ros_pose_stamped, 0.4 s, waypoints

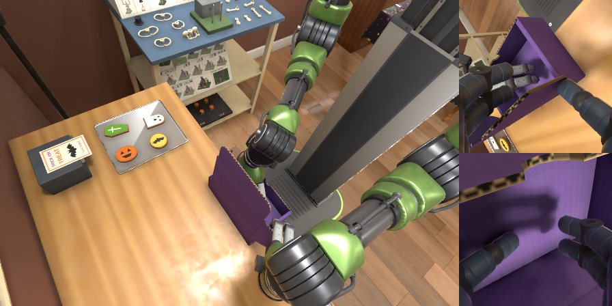R 443 13 809, 26 44 -86, 2 89 46, 35, tips 0 -24 144, 12 29 147, -12 29 146. L 484 140 926, -50 -39 -77, 61 47 -64, 41, tips 0 30 146, 12 -28 147, -12 -28 147. Base. Camera 680 144 1486, -36 -37 -86, -82 56 11
right_pose: {position: {x: 0.4425, y: 0.0130, z: 0.8092}, orientation: {x: 0.043, y: 0.963, z: 0.234, w: 0.123}}
right_gripper: {position: 0.0354}
right_thumb: {thumb_x: 0.0000, thumb_y: -0.0238, thumb_z: 0.1444}
right_index: {index_x: 0.0115, index_y: 0.0288, index_z: 0.1470}
right_middle: {middle_x: -0.0115, middle_y: 0.0286, middle_z: 0.1464}
left_pose: {position: {x: 0.4838, y: 0.1403, z: 0.9264}, orientation: {x: -0.414, y: -0.845, z: 0.304, w: 0.149}}
left_gripper: {position: 0.0408}
left_thumb: {thumb_x: 0.0000, thumb_y: 0.0297, thumb_z: 0.1458}
left_index: {index_x: 0.0115, index_y: -0.0283, index_z: 0.1471}
left_middle: {middle_x: -0.0115, middle_y: -0.0281, middle_z: 0.1467}
base: {forward: 0.0000, left: 0.0000, turn_left: 0.000}

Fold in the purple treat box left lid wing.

right_pose: {position: {x: 0.4414, y: 0.0126, z: 0.8010}, orientation: {x: 0.043, y: 0.963, z: 0.236, w: 0.121}}
right_gripper: {position: 0.0610}
right_thumb: {thumb_x: 0.0000, thumb_y: -0.0501, thumb_z: 0.1475}
right_index: {index_x: 0.0115, index_y: 0.0285, index_z: 0.1469}
right_middle: {middle_x: -0.0115, middle_y: 0.0282, middle_z: 0.1463}
left_pose: {position: {x: 0.4567, y: 0.0892, z: 0.9227}, orientation: {x: -0.192, y: -0.920, z: 0.337, w: 0.055}}
left_gripper: {position: 0.0401}
left_thumb: {thumb_x: 0.0000, thumb_y: 0.0286, thumb_z: 0.1453}
left_index: {index_x: 0.0115, index_y: -0.0284, index_z: 0.1470}
left_middle: {middle_x: -0.0115, middle_y: -0.0282, middle_z: 0.1466}
